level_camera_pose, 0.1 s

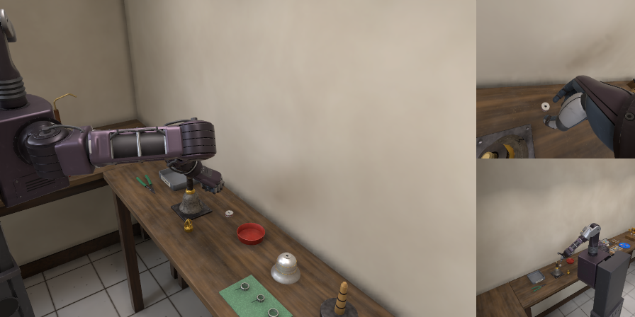R -77 654 1052, 2 94 34, 100 0 -7, 18, tips 13 19 104, 13 61 105, 5 36 62, -8 34 55, -18 33 50. Base. Camera 768, 1 46 89, 100 -1 0
R481664513502594534600500493018t500500500i500500500m500500500r500500500l500500500 B500500500

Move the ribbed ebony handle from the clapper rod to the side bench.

R470655516503594533600500493020t500498500i500501500m500500501r500500501
